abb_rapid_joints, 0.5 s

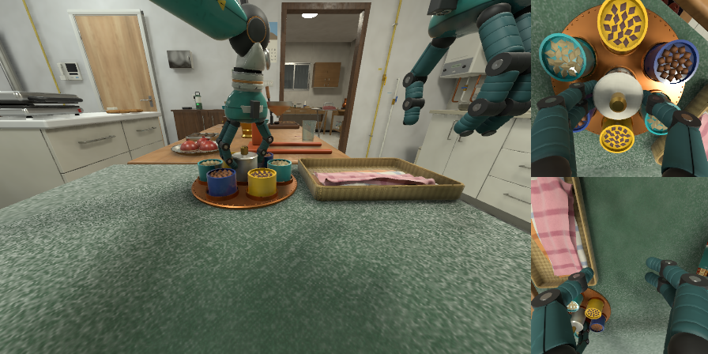R joints 108 81 -67 123 104 -92 -113, 424 -217 168, 0 0 -100, -100 0 0, 71, tips 0 -45 145, 12 44 146, -12 44 147. L joints 125 37 -104 76 -79 69 3, 596 45 63, 14 8 -99, 49 -87 0, 53, tips 0 35 146, 12 -35 147, -12 -33 146. Torso joints 398. Base. Head 0 22. Camera 190 0 181, 93 0 -38, 0 -100 0
T_ROB_R: MoveAbsJ [108.3,80.7,-67.0,122.5,103.7,-92.2,-112.6], vmax, fine, tool0;
T_ROB_R: g_MoveTo 71.3;
T_ROB_R: Set_thumb [0.0,-44.8,145.4];
T_ROB_R: Set_index [11.5,43.6,146.4];
T_ROB_R: Set_middle [-11.5,43.7,146.5];
T_ROB_L: MoveAbsJ [125.0,36.6,-103.6,76.2,-79.2,69.5,3.1], vmax, fine, tool0;
T_ROB_L: g_MoveTo 52.6;
T_ROB_L: Set_thumb [0.0,35.4,145.5];
T_ROB_L: Set_index [11.5,-35.3,147.0];
T_ROB_L: Set_middle [-11.5,-33.3,146.4];
Set_torso [397.8];
Set_base [0.0,0.0,0.0];
Set_head [-0.1,22.0];

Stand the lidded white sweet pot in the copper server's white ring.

T_ROB_R: g_MoveTo 71.9;
T_ROB_R: Set_thumb [0.0,-45.1,145.4];
T_ROB_R: Set_index [11.5,43.9,146.4];
T_ROB_R: Set_middle [-11.5,44.0,146.5];
T_ROB_L: MoveAbsJ [125.3,37.0,-103.5,76.7,-79.1,69.7,3.2], vmax, fine, tool0;
T_ROB_L: g_MoveTo 71.2;
T_ROB_L: Set_thumb [0.0,44.4,145.5];
T_ROB_L: Set_index [11.5,-43.1,146.8];
T_ROB_L: Set_middle [-11.5,-43.8,146.3];
Set_base [0.0,-0.1,0.0];
Set_head [0.0,21.9];
